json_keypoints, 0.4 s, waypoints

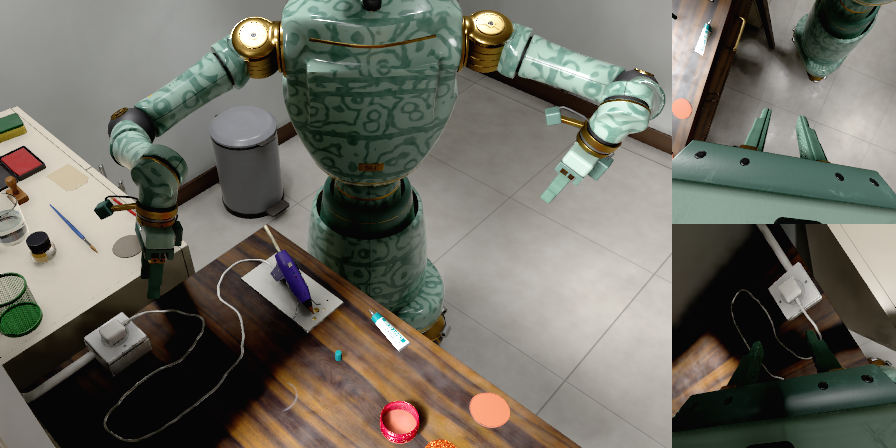R 599 -415 154, 34 -21 -92, -89 -40 -24, 60. L 468 316 230, -13 -33 -93, -81 58 -9, 36. Camera 1386 -71 1040, -72 -1 -69, 1 100 -3
{"right": {"points": [558.5, -389.3, 264.3, 634.7, -399.2, 163.9, 564.0, -430.7, 145.0]}, "left": {"points": [484.0, 355.7, 342.3, 445.3, 332.4, 227.6, 490.3, 299.8, 232.7]}}

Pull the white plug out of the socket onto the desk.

{"right": {"points": [579.9, -434.0, 242.9, 650.1, -447.7, 138.6, 591.5, -501.7, 136.8]}, "left": {"points": [484.1, 355.6, 342.0, 445.4, 332.3, 227.4, 490.4, 299.7, 232.4]}}
